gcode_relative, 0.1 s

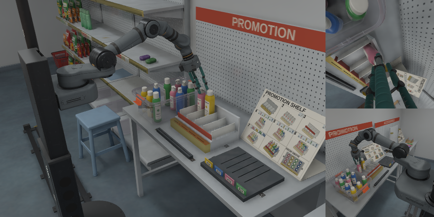R 763 -104 195, 27 -26 -93, 93 31 19, 43. Base. Camera -271 -1465 944, 44 78 -45, 86 -51 -5

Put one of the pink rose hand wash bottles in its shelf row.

G91 G1 X-0.4 Y-0.1 Z1.0 A0.0 B0.0 C0.0 S46.0
